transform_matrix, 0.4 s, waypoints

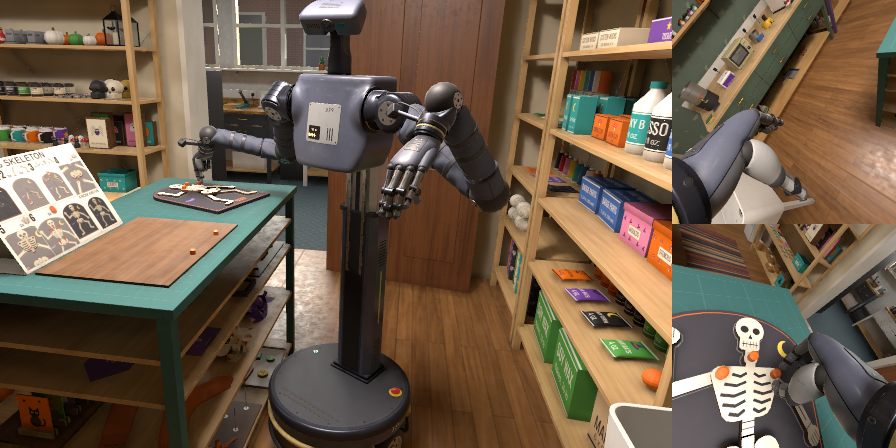R 46 -740 919, 0 0 -100, -30 -95 0, 9, tips 16 30 124, 15 64 126, 7 44 67, -10 41 60, -22 40 54. L 409 459 1126, 0 0 -100, -100 0 0, 96, tips 15 12 123, 21 -106 124, 4 -106 125, -13 -107 122, -28 -104 102. Base. Camera 1185 927 1382, -74 -60 -32, -64 77 3
right matrix: 0.953 -0.303 -0.001 0.046 -0.303 -0.953 0.002 -0.740 -0.002 -0.002 -1.000 0.919; gripper: 0.009; thumb: 0.016 0.030 0.124; index: 0.015 0.064 0.126; middle: 0.007 0.044 0.067; ring: -0.010 0.041 0.060; little: -0.022 0.040 0.054
left matrix: 0.000 -1.000 0.000 0.409 -1.000 0.000 0.000 0.459 0.000 0.000 -1.000 1.126; gripper: 0.096; thumb: 0.015 0.012 0.123; index: 0.021 -0.106 0.124; middle: 0.004 -0.106 0.125; ring: -0.013 -0.107 0.122; little: -0.028 -0.104 0.102
base: 0.000 0.000 0.000

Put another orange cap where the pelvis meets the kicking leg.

right matrix: 0.992 -0.125 -0.001 0.104 -0.125 -0.992 -0.001 -0.693 -0.001 0.001 -1.000 0.937; gripper: 0.012; thumb: 0.016 0.027 0.124; index: 0.015 0.066 0.126; middle: 0.007 0.042 0.072; ring: -0.010 0.041 0.063; little: -0.021 0.038 0.057
left matrix: 0.000 -1.000 0.000 0.409 -1.000 0.000 0.000 0.460 0.000 0.000 -1.000 1.126
